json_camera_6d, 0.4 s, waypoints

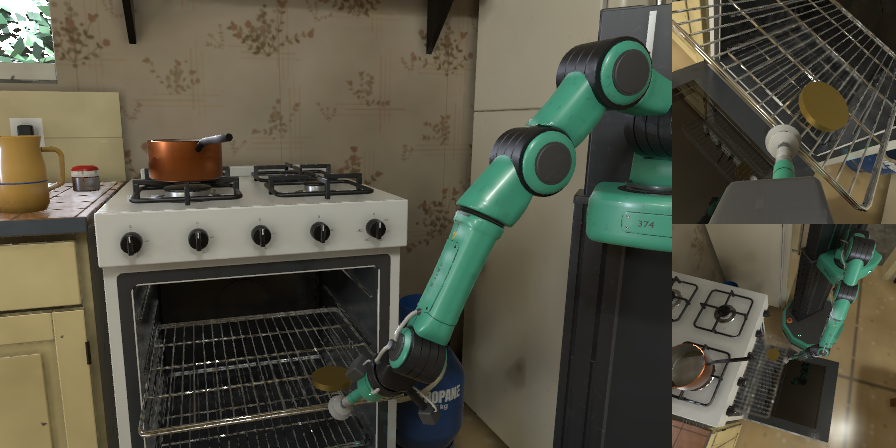R 3 334 929, -41 54 73, 47 -57 68, 40. Camera 793, 0 -98 -19
{"arm": {"position": [0.003, 0.334, 0.929], "rotation": [-0.783, -0.622, 0.017, 0.466, -0.567, 0.680], "gripper": 0.040}}

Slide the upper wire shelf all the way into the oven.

{"arm": {"position": [-0.018, 0.318, 1.011], "rotation": [-0.791, -0.612, 0.029, 0.472, -0.578, 0.665], "gripper": 0.040}}
